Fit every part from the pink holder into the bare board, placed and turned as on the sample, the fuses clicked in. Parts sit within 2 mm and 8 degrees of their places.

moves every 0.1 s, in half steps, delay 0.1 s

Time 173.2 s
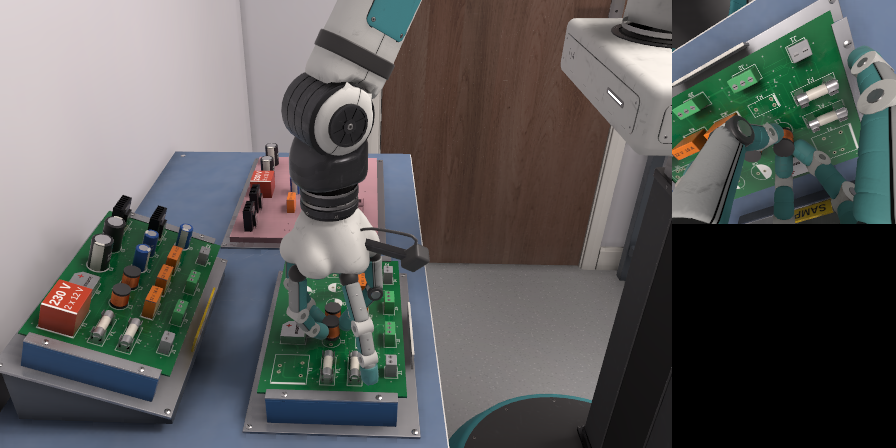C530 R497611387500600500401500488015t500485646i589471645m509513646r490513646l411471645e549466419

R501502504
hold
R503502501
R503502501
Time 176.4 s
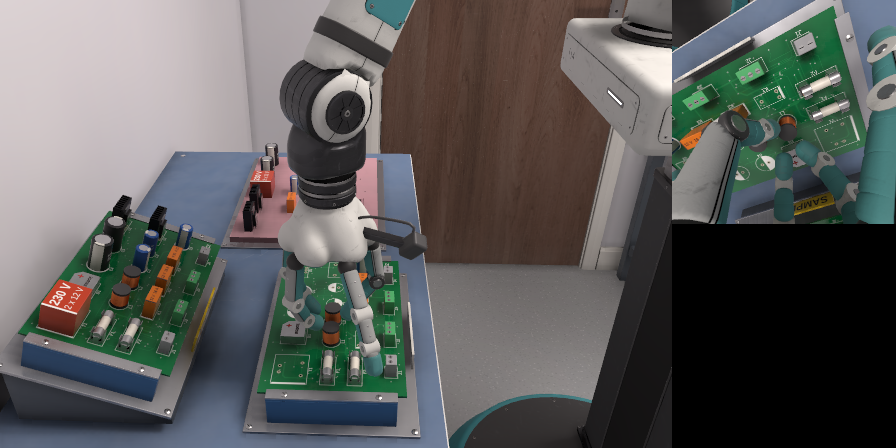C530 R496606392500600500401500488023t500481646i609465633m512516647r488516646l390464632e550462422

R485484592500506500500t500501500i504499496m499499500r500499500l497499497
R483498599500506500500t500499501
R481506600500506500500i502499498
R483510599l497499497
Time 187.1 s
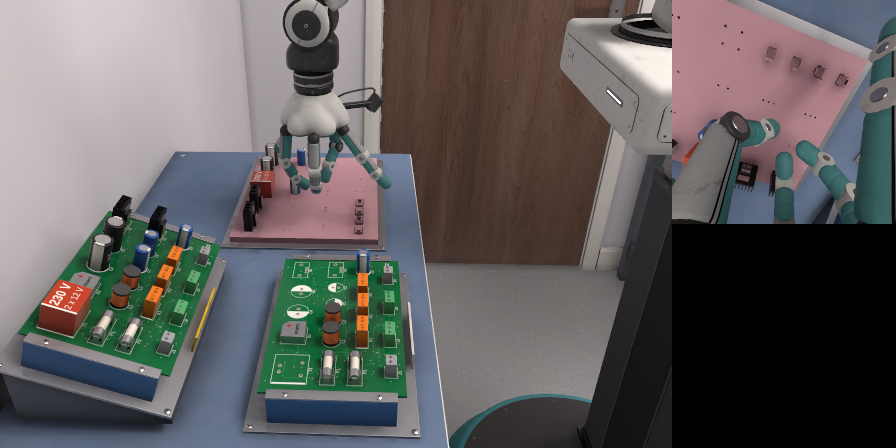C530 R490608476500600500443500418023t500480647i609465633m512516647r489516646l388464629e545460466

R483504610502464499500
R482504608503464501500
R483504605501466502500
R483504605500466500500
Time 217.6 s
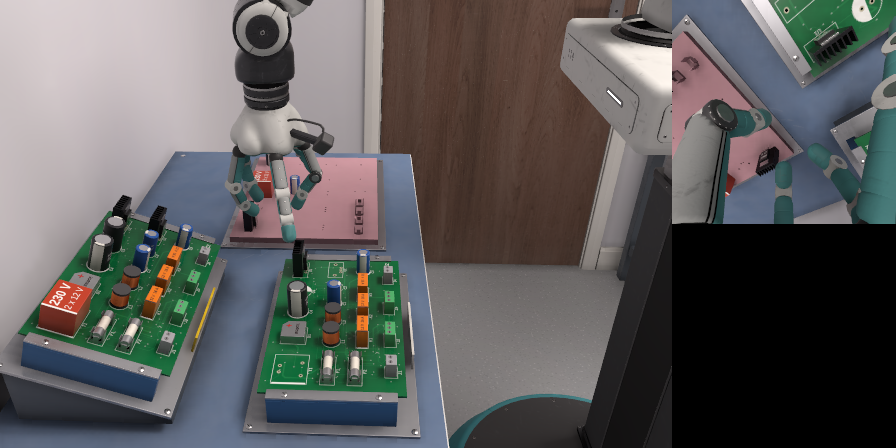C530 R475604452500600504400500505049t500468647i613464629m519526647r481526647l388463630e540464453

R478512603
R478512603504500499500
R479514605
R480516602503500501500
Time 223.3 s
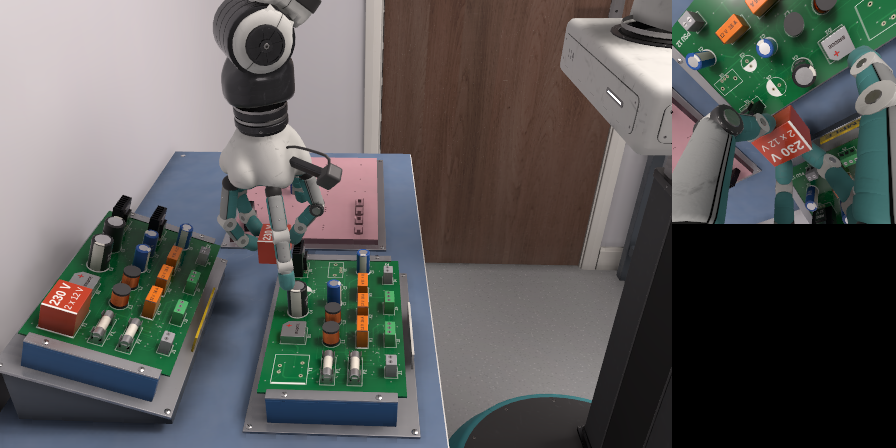C530 R479597408501600508400500505036t500474647i589471645m515521646r485521647l410471645e546462430

R518486398
R519490400m497488496
R520498402
R518522414
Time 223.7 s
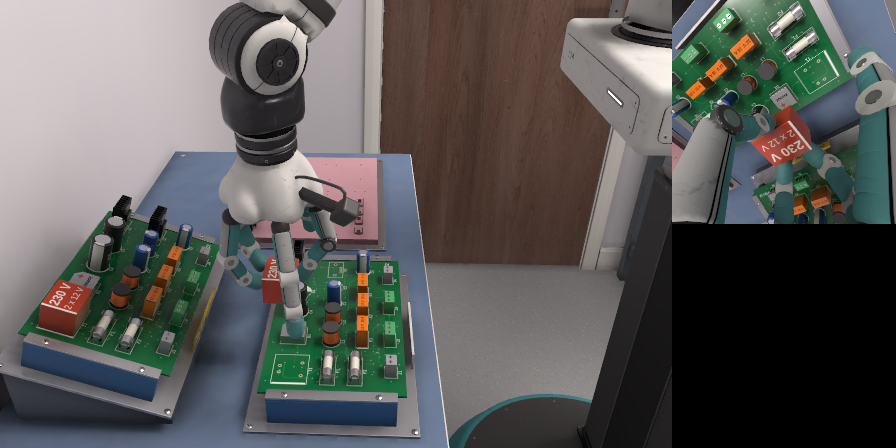C530 R483595386501600508400500505036t500473647i589471645m515521647r485521646l410471645e549465419

R514546432
R509556462m497489495r503487495
R503550490
R501530504
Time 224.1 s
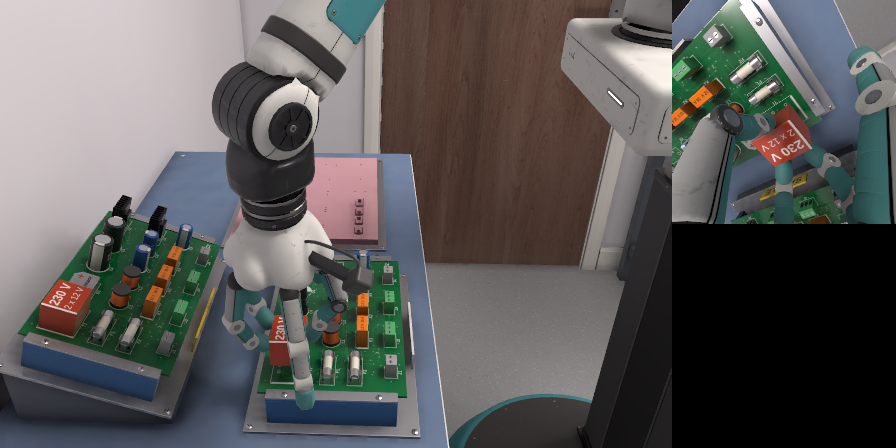C530 R485607376501600508400500505036t500473647i589471645m515521647r485521647l410471645e546474412

hold
hold
hold
hold
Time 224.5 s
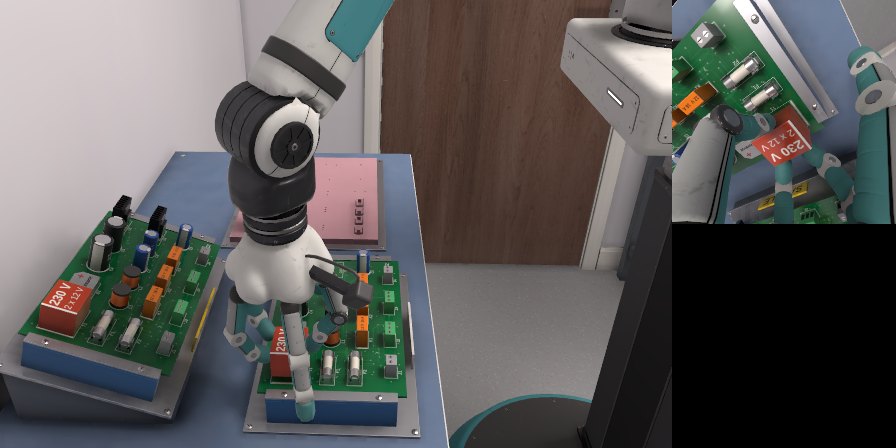C530 R485608376501600508400500505036t500473647i589471645m515521646r485521647l410471645e546474412

hold
hold
R501496504
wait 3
R503498501497500499500
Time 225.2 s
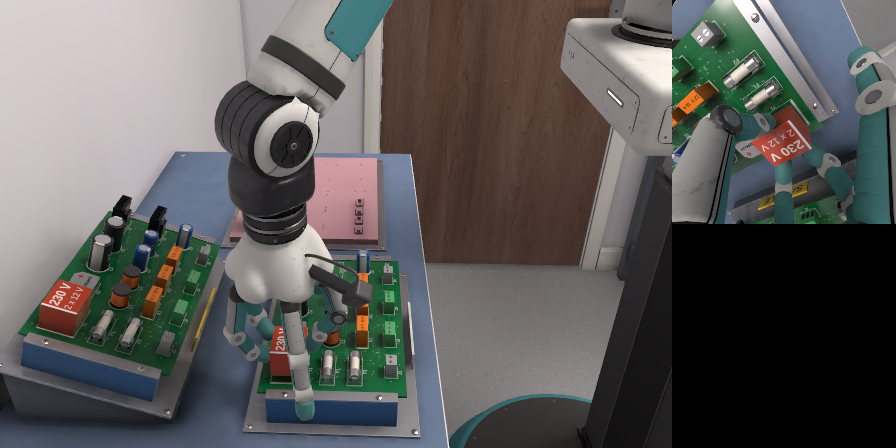C530 R485608376501600508400500505036t500473647i589471645m515521646r485521647l410471645e546474412

hold
R501500504t500516492m498488495r502487494
R501500502
R501502502
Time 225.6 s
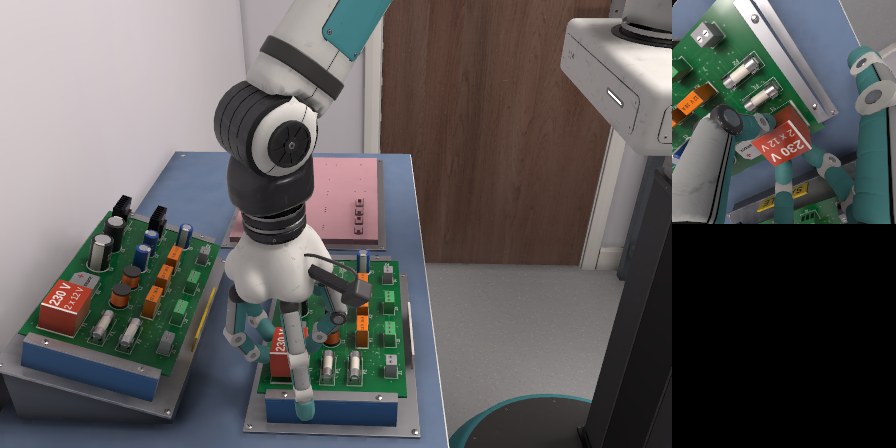C530 R485609376501600507400501505036t500473647i589471645m515521646r485521647l410471645e545475413

R503502501
R503502503
R503502501
hold
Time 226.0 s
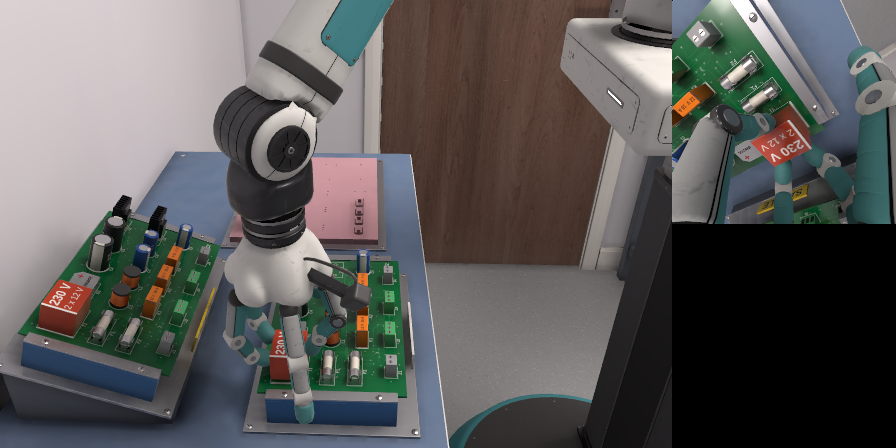C530 R485610376501600507400501505036t500473647i589471645m515521646r485520646l410471645e545476412

hold
hold
R503500503t500508497m499494498r501493498
R503502503t500501500m500499500r500499500
Rt500499500m500501500r500501500
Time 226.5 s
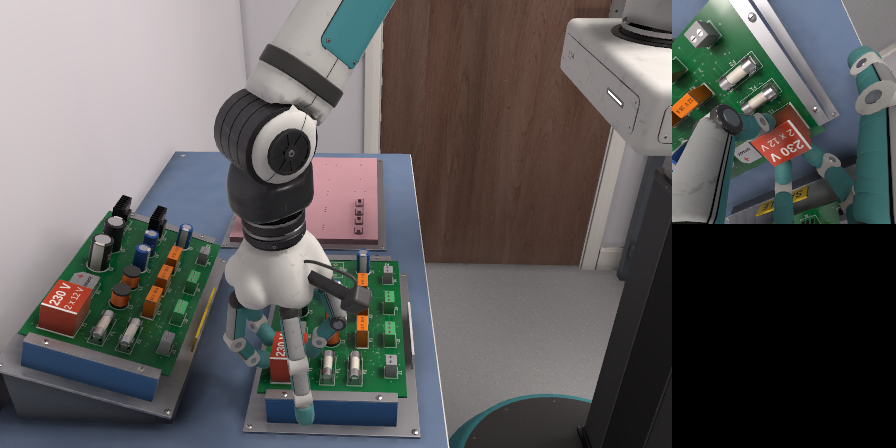C530 R485611376501600507400501505037t500472647i589471645m515521646r484521647l410471645e545476412

Rm501501500r499501500
Rt500499499
Rm501501499r499500499
R503496501t500495499i502500499m504504499r496503499l498499499
Rt500496500i512496493m505505500r495505500l488496493
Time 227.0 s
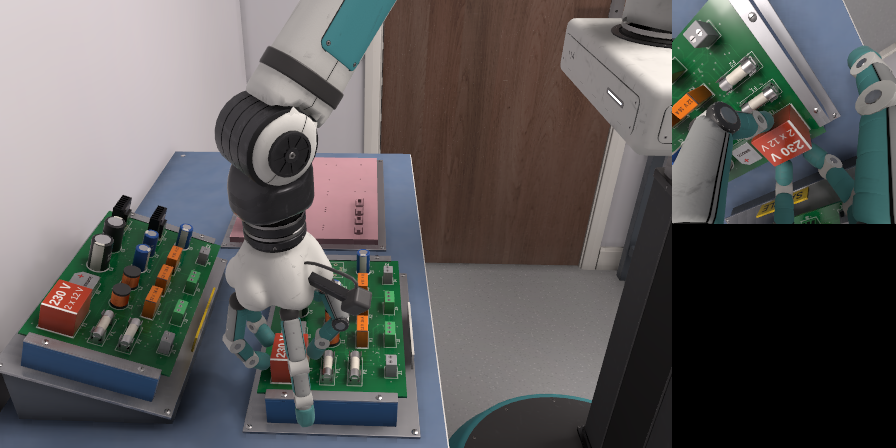C530 R485611376501600507400501505041t500470647i589471645m516523646r484523646l410471645e545476412

R503494503i513496492m503504500r496504500l484495491
R503490503i513496492r499502500l485495490
R503472503i511496492l488496491
R501454508500498500500t500502500i512496491m500499500r501500500l492497493
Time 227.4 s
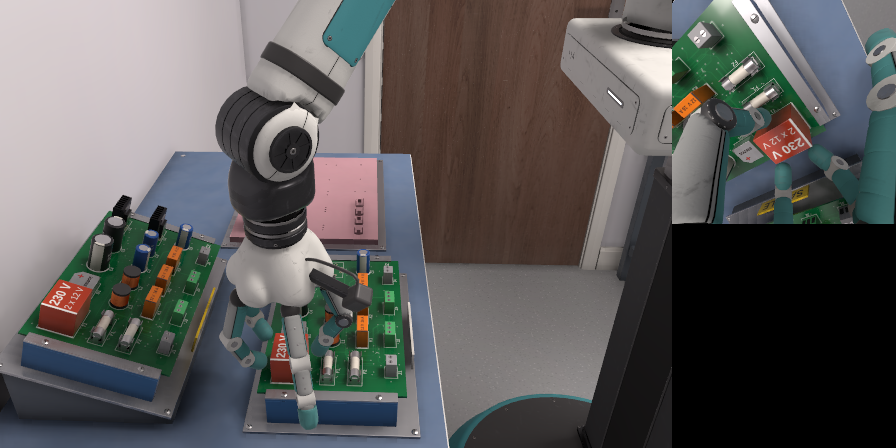C530 R485609376501600507400501505051t500467647i602467637m519527646r480527646l394466635e545475412

R499444537498490501500t500506500m498496501r503497501
R499450569498484501500t500509500m495493501r505494501
R499472591498478501500t500510500m494492500r506491500
R497494602500474500500t500505500m496495500r504495500
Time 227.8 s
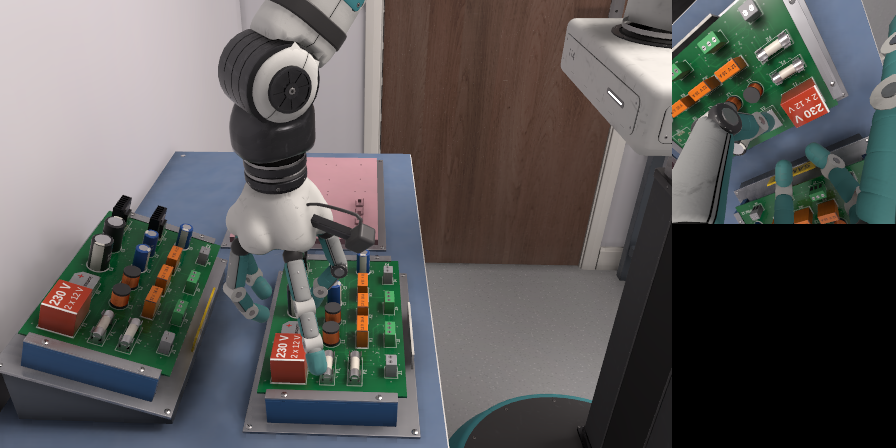C530 R484599389500600506400500494036t500475647i613463629m516522647r484522647l388463630e548465421

R497506607500472500500t500505500m496495500r504495500
R498510608500474500500t500503499m498498499r502498499
R499510608498474501500t500507497i498501502m496494497r504494497l502501502
R499510608497474499500t500501499i499500500m499498499r501498499l500500499
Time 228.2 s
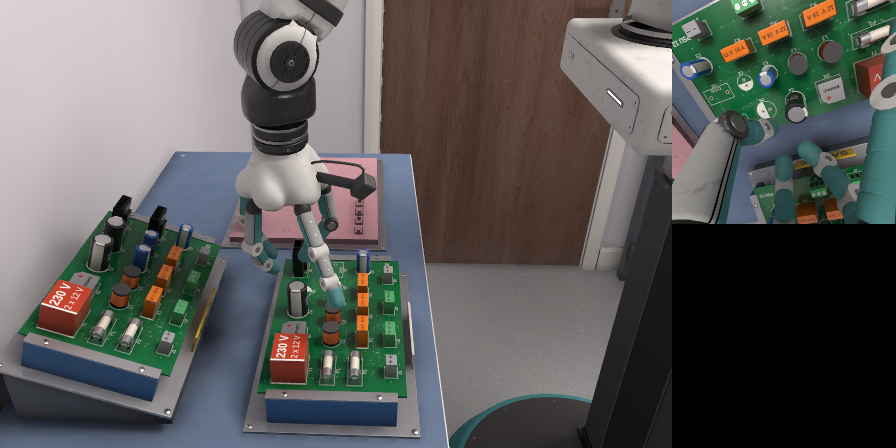C530 R483601412499600504404500473025t500481646i613463629m512517646r488517646l388463630e547461432

R497510607499474498500t500504498i499500501m497496498r503496498l501500501
R497510607500472500500t500507497i495501504m495494497r505494497l503501503
R499510606500472500500t500511494i494502505m494492495r506492495l506502505
R499510608500474500500t500496503i502500498m502503502r498503502l499500499
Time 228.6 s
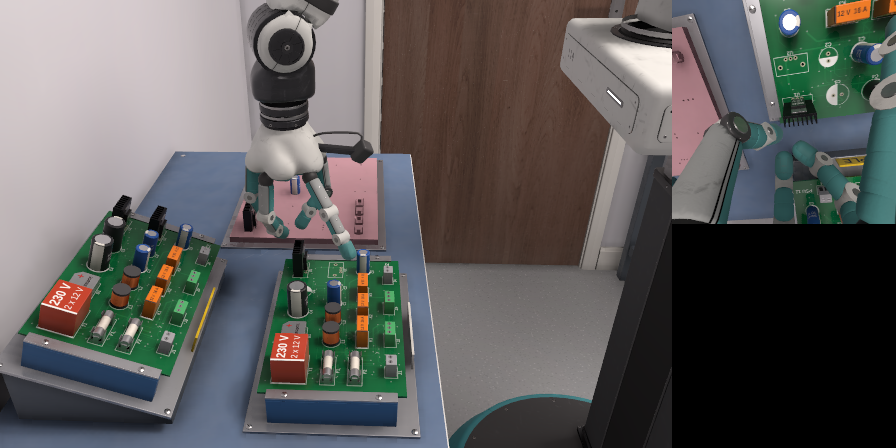C530 R482603432499600503410500456013t500486643i610464632m509512644r491512644l389464631e545460441

R498512608500474500500
R497510607500472500500t500491505
R497510607500472500500i502499498
R497510607500474500500
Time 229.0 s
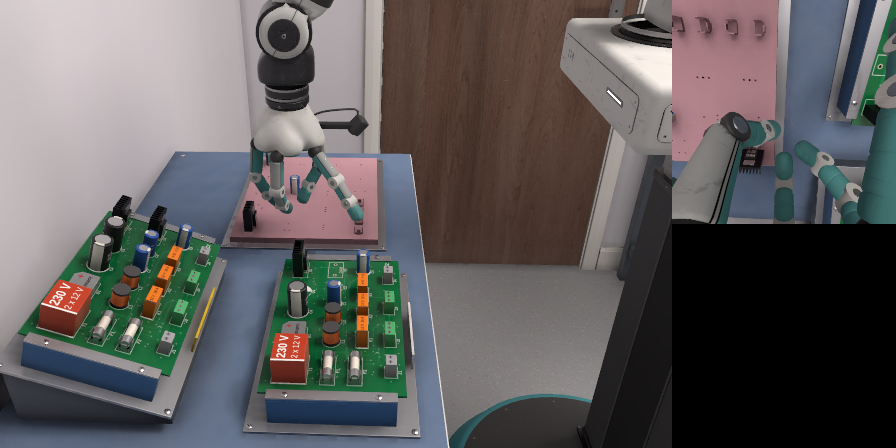C530 R481606458499600502422500437023t500481647i613464629m511516646r489516646l388464630e542461456

R497510607499474498500
R499510606499474498500
R499512606500474500500
R498514600500474500500
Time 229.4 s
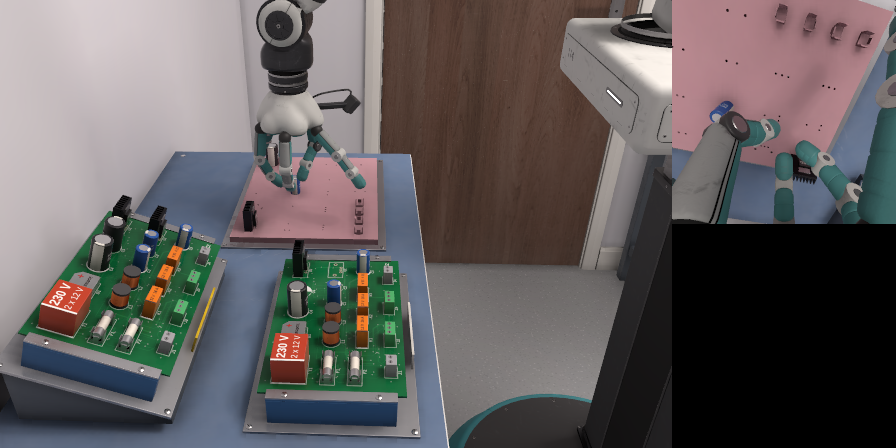C530 R480609481500600500436500423023t500480647i613463629m512516646r488516646l388464630e541465469

R498514582500478500500
R500514560500486500500
R502508532500492500500
hold
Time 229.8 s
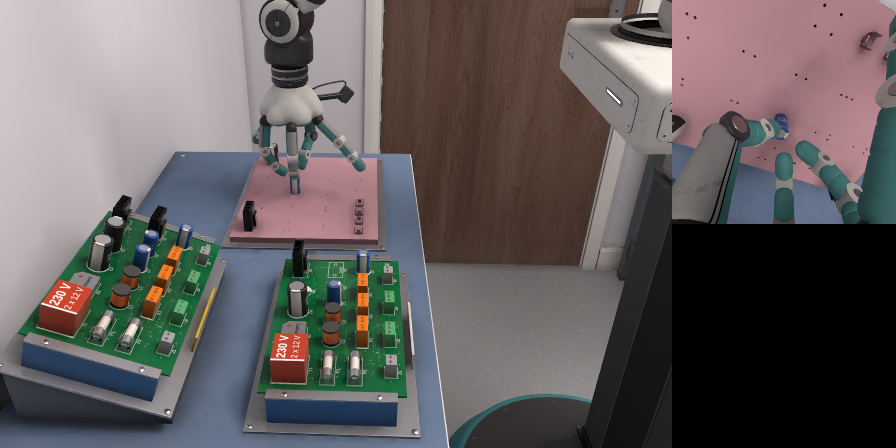C530 R480612494500600499446500416023t500480647i613463629m512516646r488516646l388464630e540468476

hold
hold
hold
hold
hold
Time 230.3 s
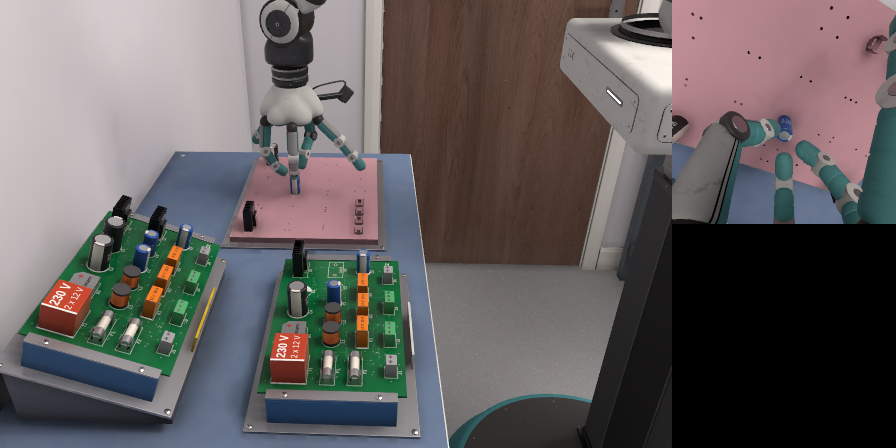C530 R480612495500600500446500416023t500480647i613463629m512516646r488516646l388464630e540469476

R501498497
hold
hold
hold
R503510501
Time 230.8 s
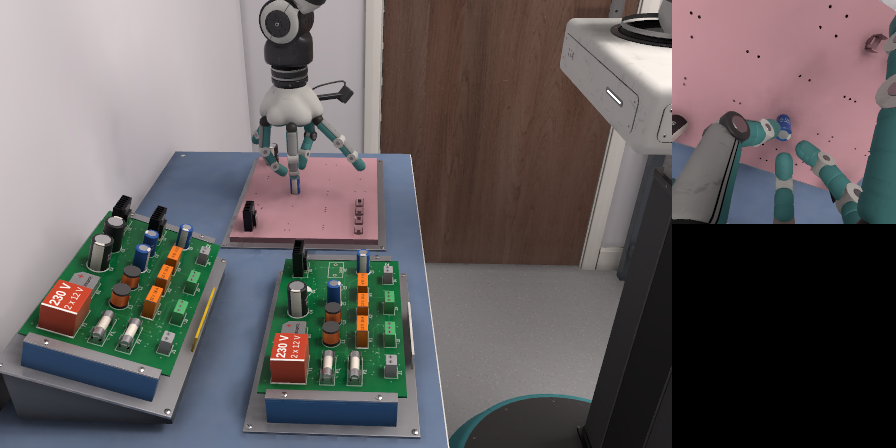C530 R480612494500600500446500416023t500480647i613463629m512516646r488516646l388464630e540469476

R503520501
R503524501
R501520502
hold
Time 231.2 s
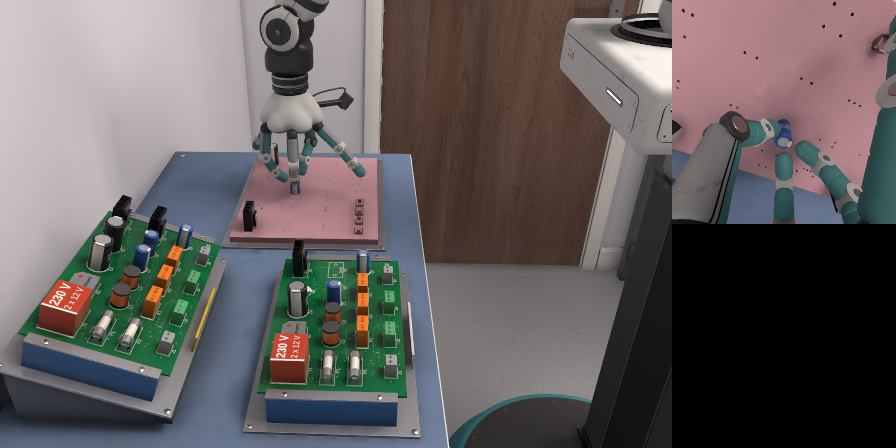C530 R480616494500600500446500416023t500480647i613463629m512516646r488516646l388464630e538471477

R502500499
R502498499t500502500m499499500r501499500
Rt500505500m498497500r503496500
Rt500505500
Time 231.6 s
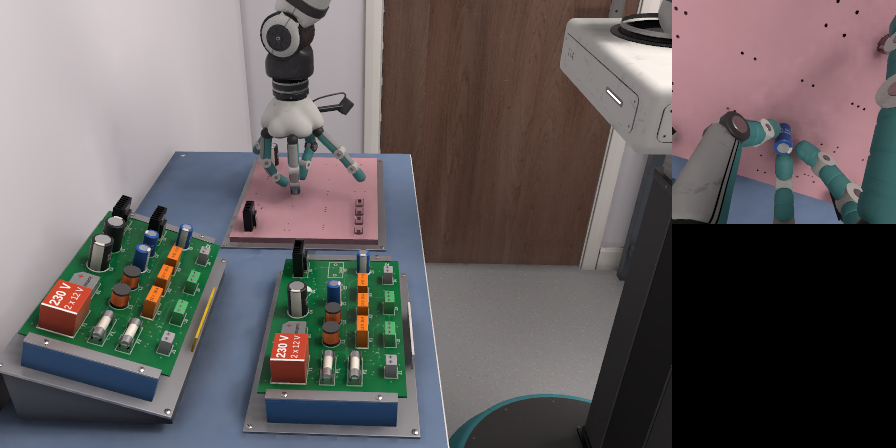C530 R480617494500600500446500416022t500481647i613463629m511516646r489516646l388464630e537472477

Rt500505500m497496500r503496500
Rt500505500m497496500r503496500
Rt500500499m499498500r500500499
Rt500506496i499500501m498497497r503496497l501500501
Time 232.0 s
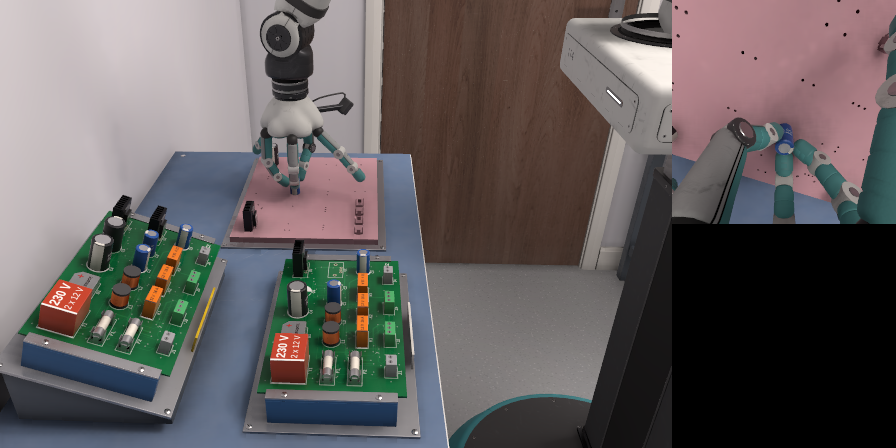C530 R480617494500600500446500416015t500485648i613463629m509513647r491513648l388464630e537472477

Rt500511493i495502504m495493494r506492494l505502505
Rt500513493i494502505m494492494r507491494l506502505
Ri494502505l506502505
Ri494502505l506502505
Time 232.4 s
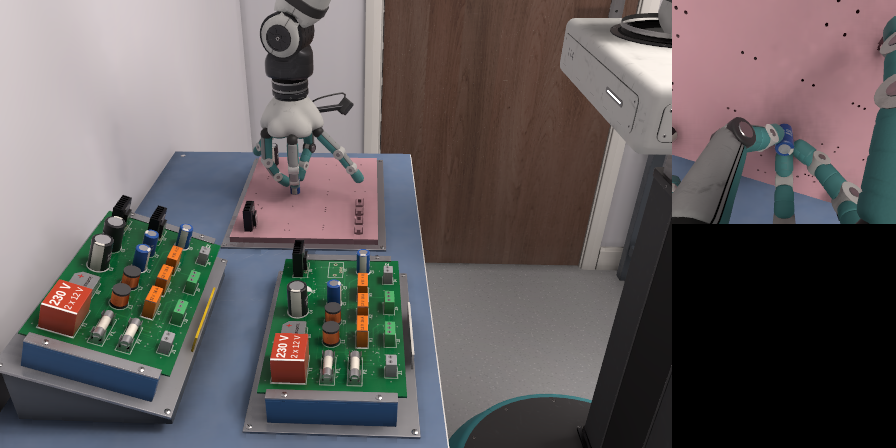C530 R480617494500600500446500416013t500486646i608465633m509512646r491512646l392465634e537472477

Ri494502505l506502505
Ri494502504l506502505
R502494499i494502504
R503478497500502500500i494502504r506491494
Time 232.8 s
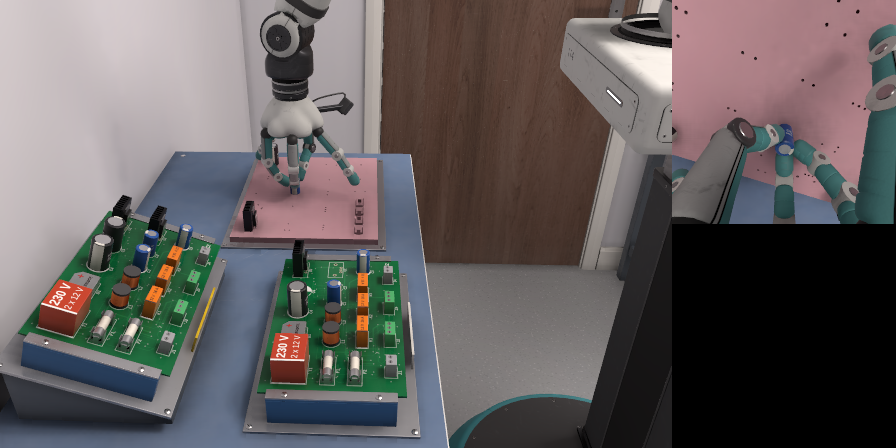C530 R480617494500600500446500416013t500487646i601467638m509512646r491512646l399467639e538472477

R505460490500506500500i493502504
R509452464500520500500i493502504
R517452435500536500500i493502504m494492495
R522466414500548500500
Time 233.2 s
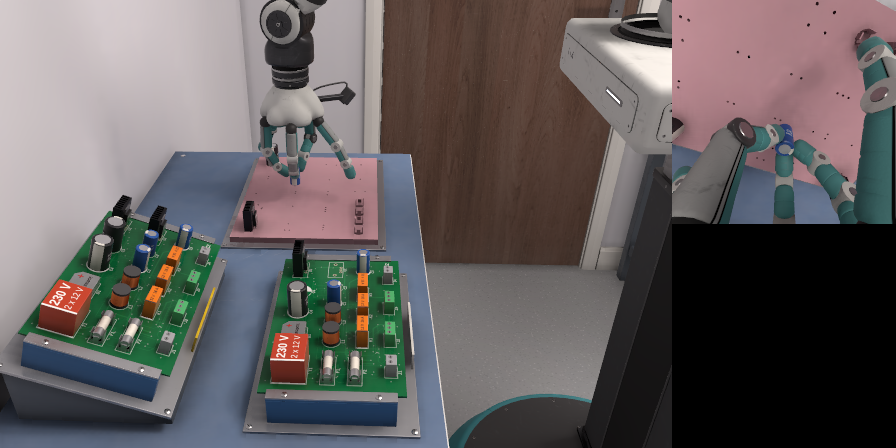C530 R480611491500600500440500420013t500487646i594469642m509512646r491512646l400468640e540467474

R526480402498556501500t500513493i496501502m493491494r507489494
R526490397498558501500
R526492397498558501500
R524494398498558501500r507489493
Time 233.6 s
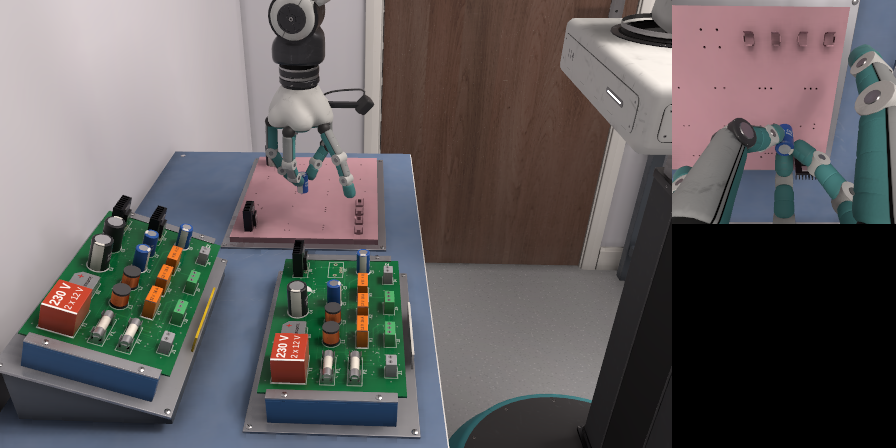C530 R486605467499600500411499454013t500487646i589471645m509513646r491512647l400468640e545459460

R524494398498558501500
R526494397499558503500
R526492397499558503500
R526492397498558501500
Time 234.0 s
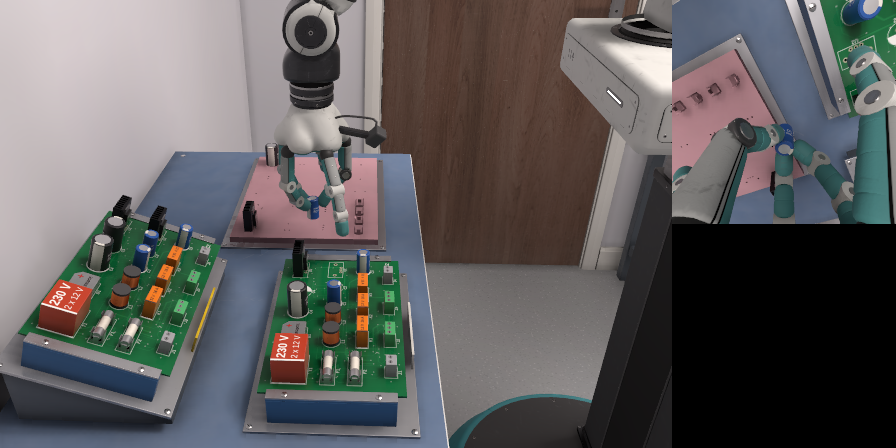C530 R491604445498600501400498496013t500487646i589471645m509512646r491512647l400468640e548456448

R525494400498558501500
R524498402498558501500
R524506407498554501500
R518520431500542500500
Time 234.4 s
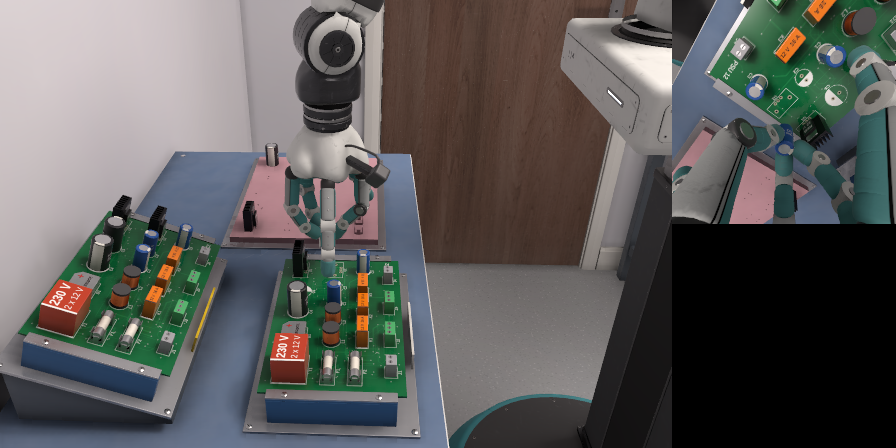C530 R496604425498600502406497533013t500487646i589471645m509512646r491512647l400468640e551455439

R513528456500526500500
R508520482498512501500
R503506497498504501500
hold
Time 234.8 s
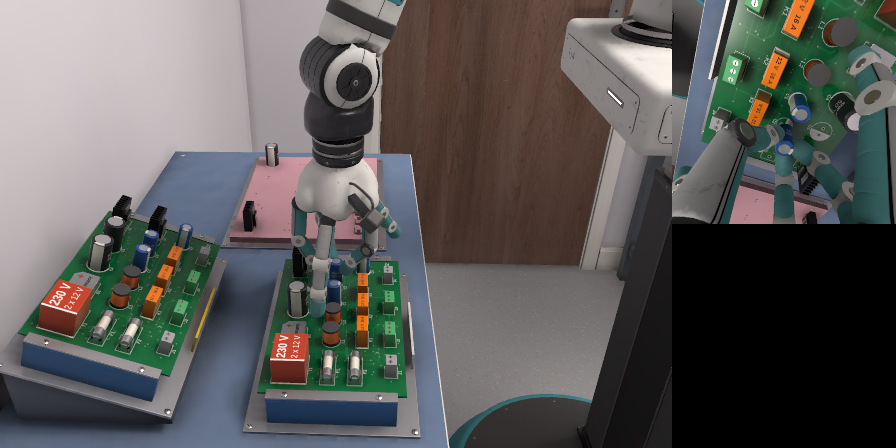C530 R498609414498600502415497553013t500487646i589471645m509512646r491512647l400468640e549459432

hold
hold
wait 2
R501496504
hold
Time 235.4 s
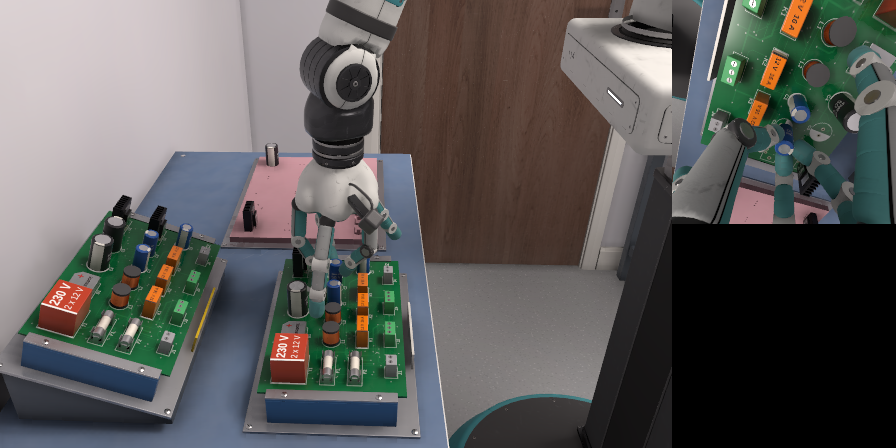C530 R498609414498600502415497553013t500487646i589471645m509512646r491512647l400468640e549459432

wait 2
R503500501
R503502501501500497500
R503502501
R501502502
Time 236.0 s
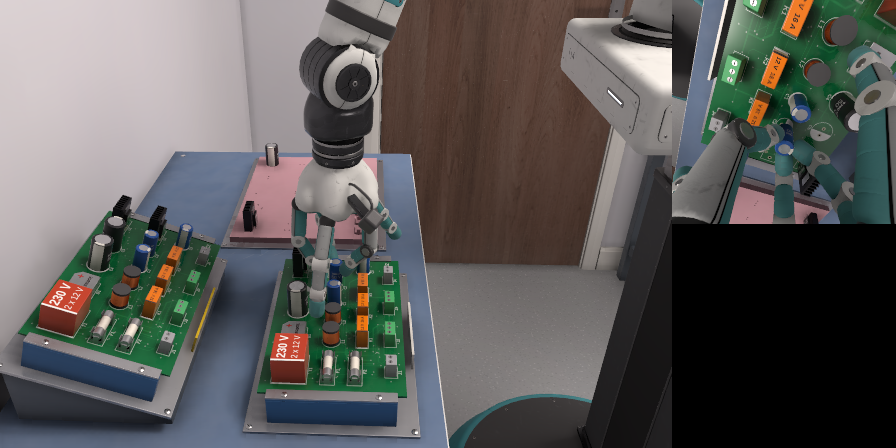C530 R498609414499600503415498553013t500487646i589471645m509512646r491512647l400468640e549459432

R501502502
R503502501
R503504501
R503504501r508489492
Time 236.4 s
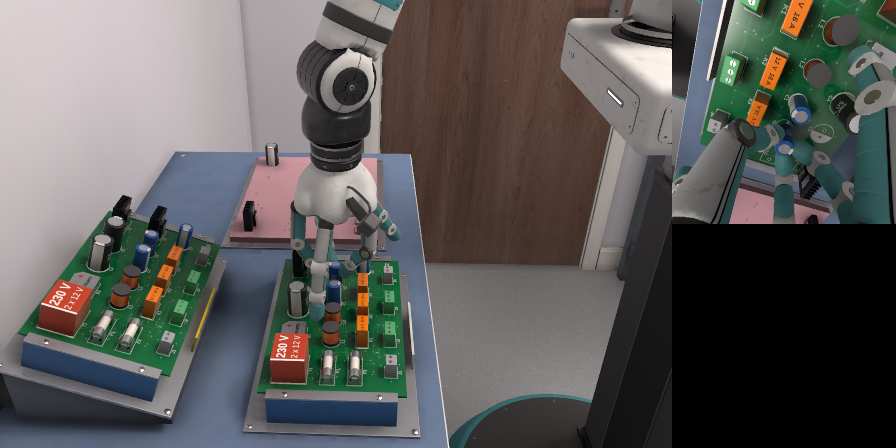C530 R498610414499600503415498553013t500487646i589471645m509512646r491512647l400468640e548460431

hold
hold
hold
R503502503t500507496m497495497r504494496
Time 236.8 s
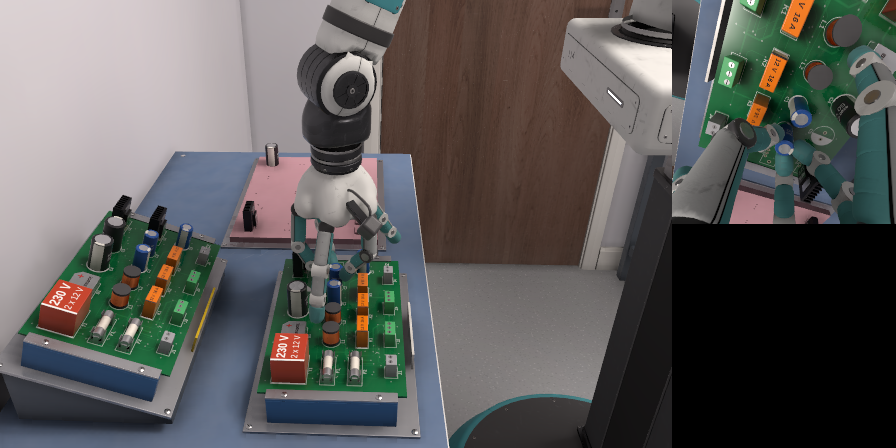C530 R498610414499600503415498553013t500487646i589471645m509512646r492512646l400468640e548460431

Rt500499500m499500500r500499500
Rm500501500r500501500
R501498502m500501500r500501500
Rt500500499m501501500r500501500
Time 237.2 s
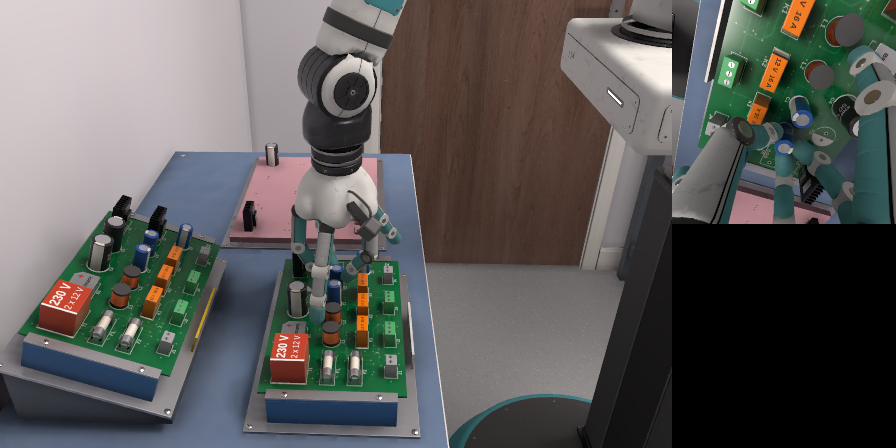C530 R498611414499600503415498553016t500485647i589471645m510514646r491513647l400468640e548460431

Rt500499500r499501500
R501498502t500497499m502502499r498502499
R500496504t500497500
R500494504i506498497m501502500r499501500l497499498
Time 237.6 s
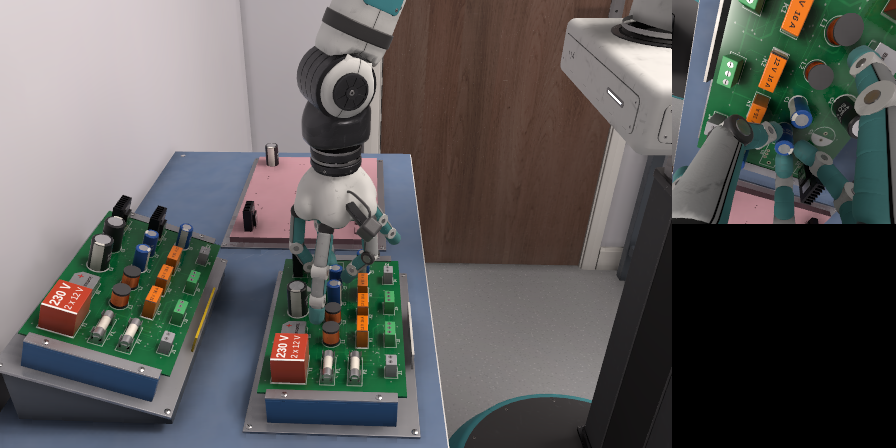C530 R498611414499600503415498553019t500483646i589471645m511515646r490515646l400468640e548461431

R501490502i513496492m500501501l494498495
R502472506500502500500t500499500i516495490m500500501l492497493
R500454515500508500500t500497500i513496492m501501500r499502500
R489452547500528500500t500495500i510497493m502503500r497503500l493498495
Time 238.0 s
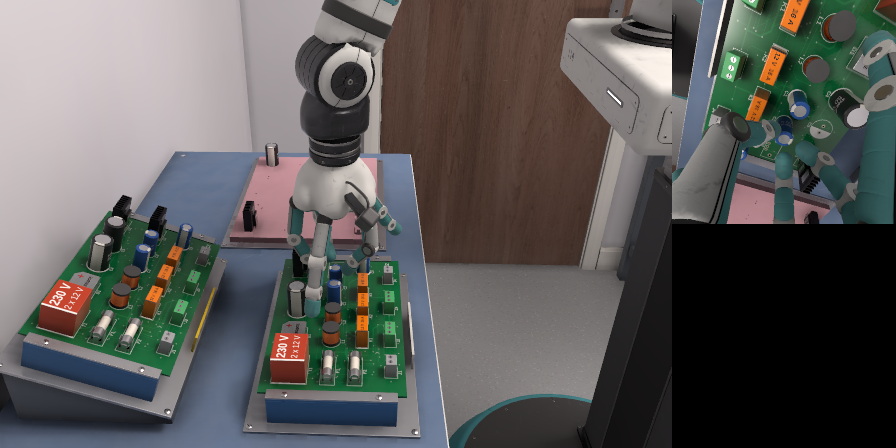C530 R498607415499600503416498554022t500481646i602467638m511516646r489515647l397467638e549459432

R480464581500550500500i508498494l495498496
R473484601500564500500i505499495
R472500608498568501500i504499496l495498495
R472508608498568501500i504499496r500501500
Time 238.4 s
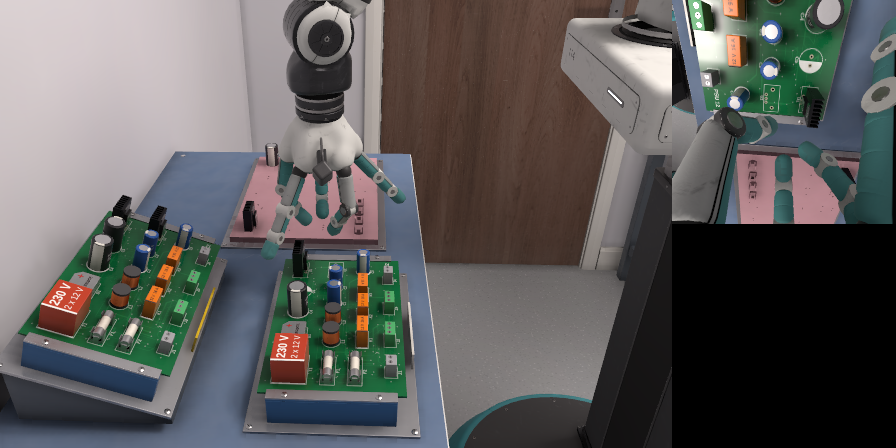C530 R493601432500600502443498582030t500476646i609465632m513519646r486518647l392465634e551455441

R472508608500566500500
R473510607500566500500i504499496l496499496
R474508609501568502500i504498496l496499496
R472508610501568502500
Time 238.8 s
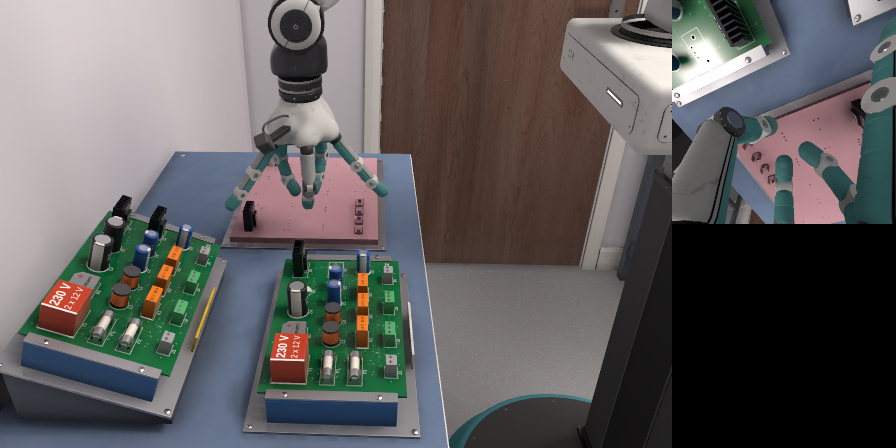C530 R486604456501600501491499600031t500476646i610465632m513519646r486519647l392465633e546458453

R472508608500568500500
R472510608500568500500i503499497
R473508607501566502500
R473508607503566501500
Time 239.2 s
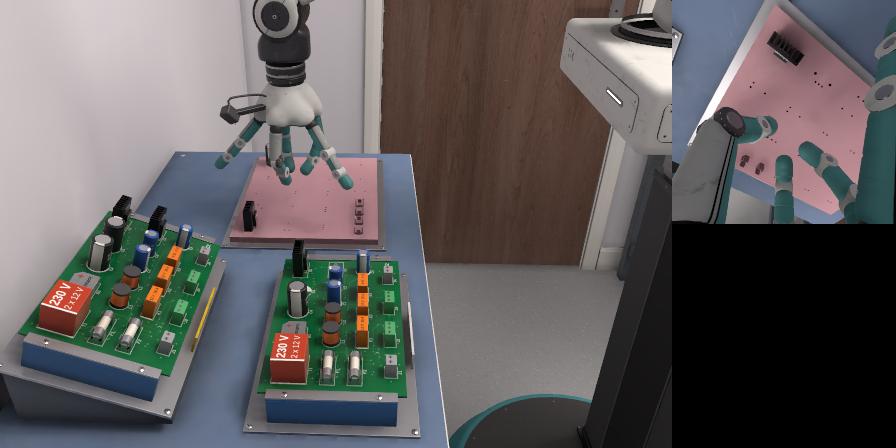C530 R479606482501600500547500588031t500476646i611464630m513519646r486519647l392465633e541464469

R473508607503568501500
R472508608501568502500
R472508608501566502500
R473508605501566502500
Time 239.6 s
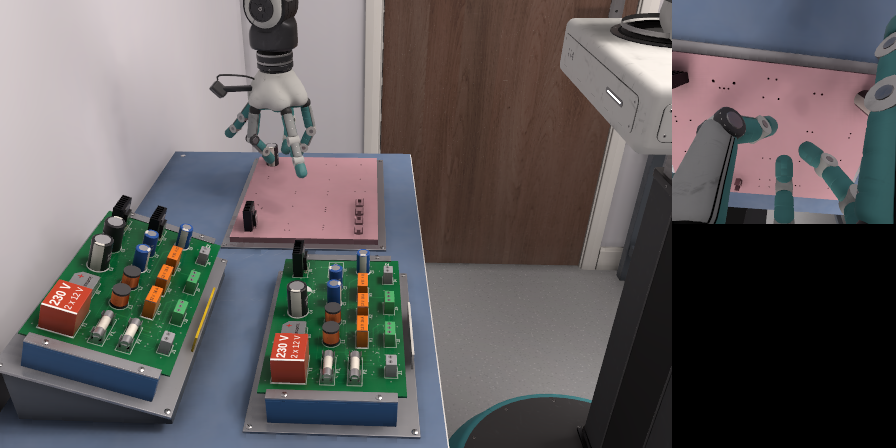C530 R472608506501600499584500554031t500476646i611464630m513519646r486519647l392465633e539473481

R475508600501564502500
R479506583503554501500
R484504562503540501500
R492502533501522502500
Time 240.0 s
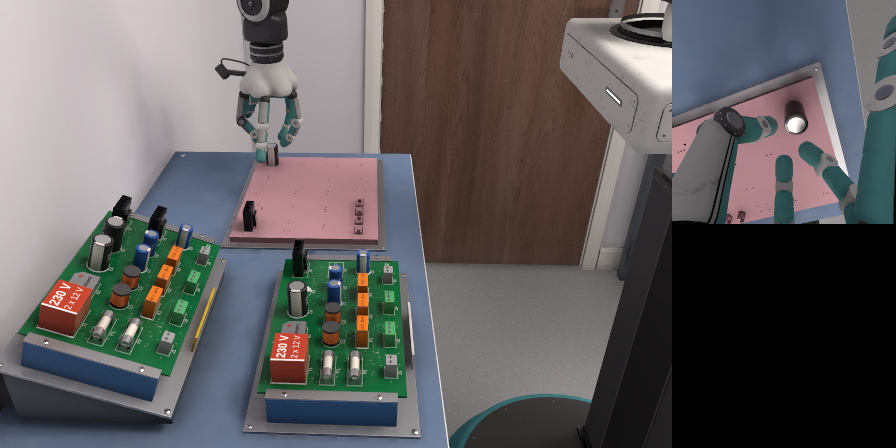C530 R467610524500600500599500516031t500476646i611464630m513519646r486519647l392465633e537481490

hold
hold
hold
hold
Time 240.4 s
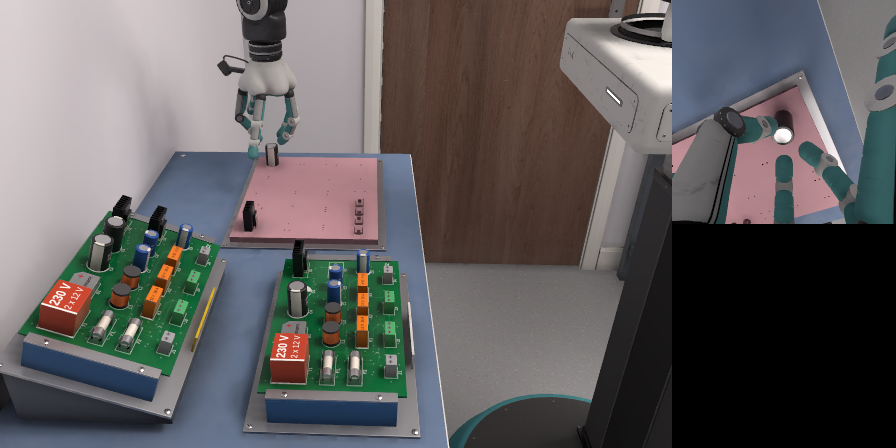C530 R467610525500600500599500513031t500476646i611464630m513519646r486519647l392465633e537482491

hold
hold
R503498497
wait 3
R502508499
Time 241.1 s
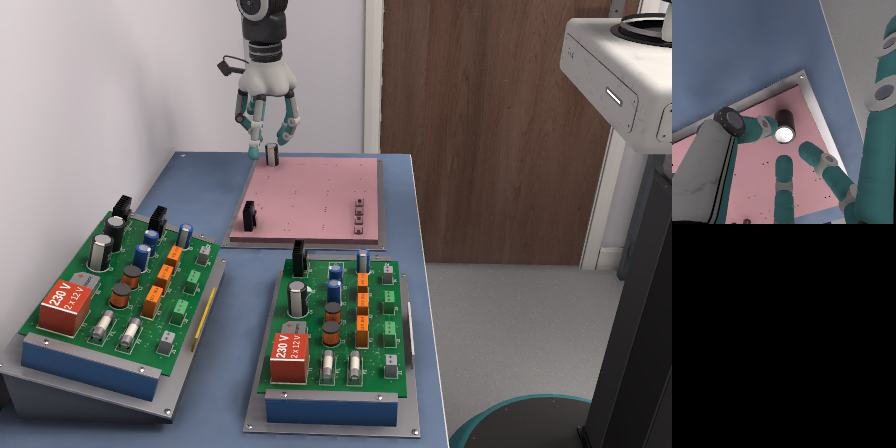C530 R467610525500600500599500513031t500476646i611464630m513519646r486519647l392465633e537482490

R502518499
R502522499
R500518500
R500508500
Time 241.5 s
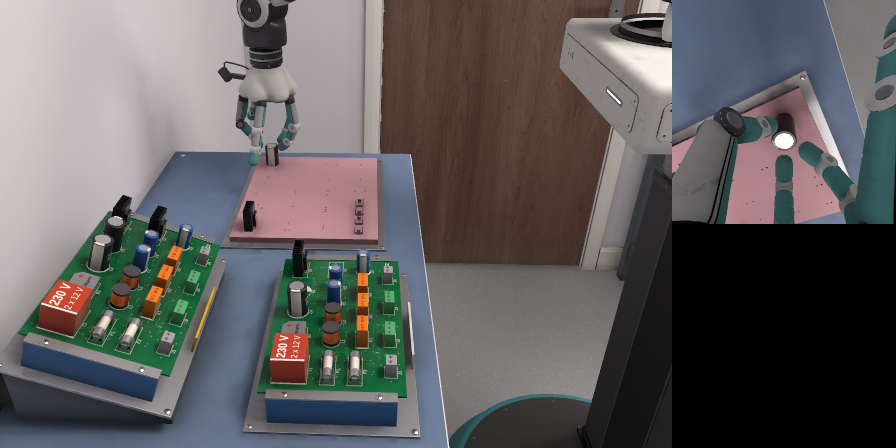C530 R467614525500600500599500513031t500476646i611464630m513519646r486519647l392465633e536485491

hold
Rt500501500i501500499m500499500r501499500
Rt500505500m498496500r503496500
hold
Rt500505500m497496500r503496500
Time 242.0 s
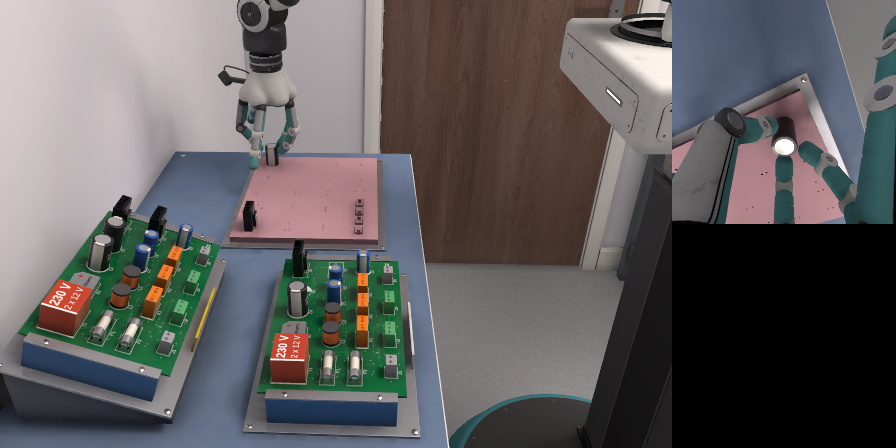C530 R466615525500600500599500513026t500479647i611464631m513517646r488517647l392465633e536485491

Rt500505500m497496500r503496500
Rt500502499m499499499r501498499
Rt500507496i501500499m496495496r504494496l497499498
Rt500512492i497501502m493491493r507491493l501500500
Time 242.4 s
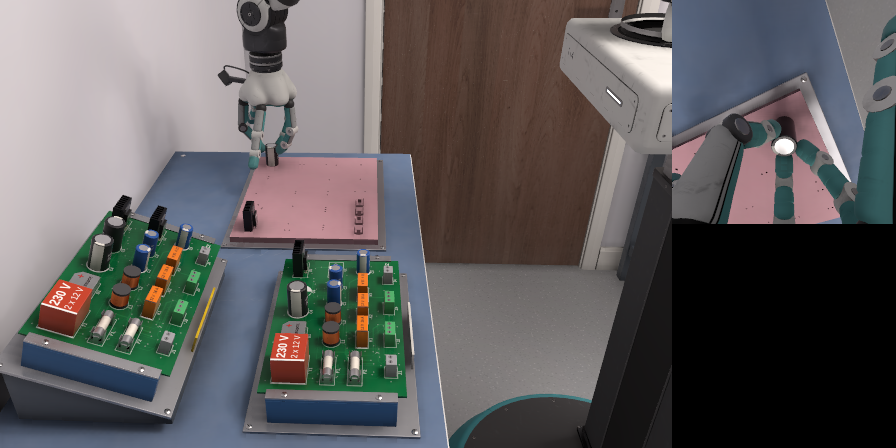C530 R466615525500600500599500513022t500481647i610464632m512515647r489515647l392465633e536485491

Rt500514492i494502505m493490494r507490493l504501503
Rt500513493i494502505l506502505
Ri496501503l506502505
Rl506502505
